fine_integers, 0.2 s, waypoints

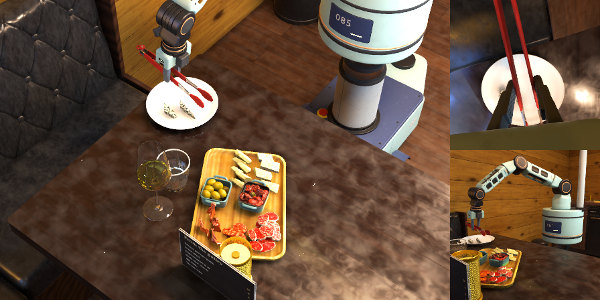R 687 -255 61, -1 -14 -99, -100 10 0, 28. Camera 1748 751 1475, -51 -39 -76, -61 79 0
68699,-25469,6050,20387,-22513,1481,2819

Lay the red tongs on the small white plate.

67180,-23242,4606,20989,-23173,209,2718
